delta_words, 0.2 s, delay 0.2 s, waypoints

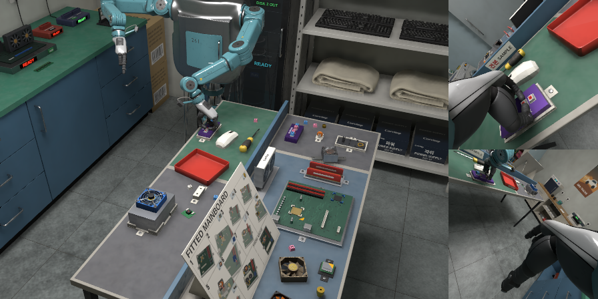R -475 975 2066, 1 100 0, 11 0 -99, 72, tips 15 -12 123, 15 106 124, 6 44 74. L -62 1123 1734, -5 100 1, -94 -6 35, 3, tips 17 -33 107, 19 -57 107, 7 -45 63. Base. Camera 1987, 1 58 82, 100 -1 0

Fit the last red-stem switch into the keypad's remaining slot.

R near 1 tipaway 0 close 1t500501500i500500500m500500500 L right 1 down 16 away 2 tipaway 0 close 3t501487493i503513493m500500500 B500500500
